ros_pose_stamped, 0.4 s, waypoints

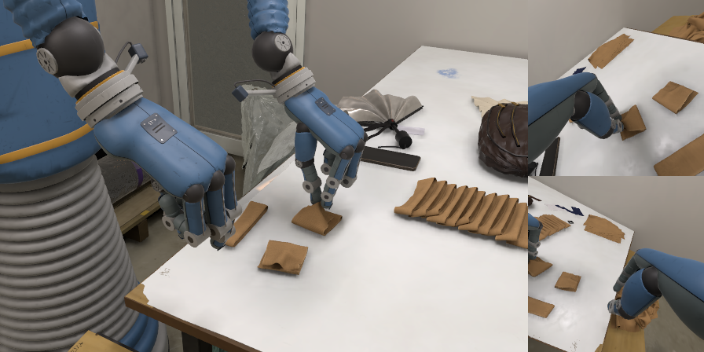R 740 -258 956, 0 14 -99, 100 -1 -1, 14, tips 26 47 198, 28 104 200, 11 70 120, -18 65 107. L 797 95 852, 1 1 -100, -100 4 -1, 0, tips 27 -56 199, 32 -80 199, 11 -72 101, -18 -69 90. Camera 1153 -800 1411, -43 77 -47, 87 49 0
right_pose: {position: {x: 0.7398, y: -0.2582, z: 0.9564}, orientation: {x: -0.709, y: -0.702, z: -0.048, w: 0.052}}
right_gripper: {position: 0.0143}
right_thumb: {thumb_x: 0.0263, thumb_y: 0.0466, thumb_z: 0.1980}
right_index: {index_x: 0.0285, index_y: 0.1035, index_z: 0.2004}
right_middle: {middle_x: 0.0107, middle_y: 0.0699, middle_z: 0.1196}
right_ring: {ring_x: -0.0184, ring_y: 0.0647, ring_z: 0.1066}
left_pose: {position: {x: 0.7971, y: 0.0946, z: 0.8522}, orientation: {x: -0.692, y: 0.721, z: -0.001, w: 0.007}}
left_gripper: {position: 0.0000}
left_thumb: {thumb_x: 0.0268, thumb_y: -0.0555, thumb_z: 0.1988}
left_index: {index_x: 0.0320, index_y: -0.0803, index_z: 0.1994}
left_middle: {middle_x: 0.0110, middle_y: -0.0723, middle_z: 0.1011}
left_ring: {ring_x: -0.0184, ring_y: -0.0691, ring_z: 0.0904}

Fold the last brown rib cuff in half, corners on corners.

right_pose: {position: {x: 0.7397, y: -0.2582, z: 0.9564}, orientation: {x: -0.709, y: -0.702, z: -0.048, w: 0.052}}
right_gripper: {position: 0.0147}
right_thumb: {thumb_x: 0.0262, thumb_y: 0.0465, thumb_z: 0.1975}
right_index: {index_x: 0.0284, index_y: 0.1033, index_z: 0.2004}
right_middle: {middle_x: 0.0110, middle_y: 0.0700, middle_z: 0.1197}
right_ring: {ring_x: -0.0184, ring_y: 0.0645, ring_z: 0.1058}
left_pose: {position: {x: 0.7980, y: 0.1080, z: 0.8332}, orientation: {x: -0.692, y: 0.722, z: -0.004, w: 0.008}}
left_thumb: {thumb_x: 0.0281, thumb_y: -0.0736, thumb_z: 0.1935}
left_index: {index_x: 0.0338, index_y: -0.0676, index_z: 0.1945}
left_middle: {middle_x: 0.0110, middle_y: -0.0720, middle_z: 0.1009}
left_ring: {ring_x: -0.0184, ring_y: -0.0692, ring_z: 0.0904}
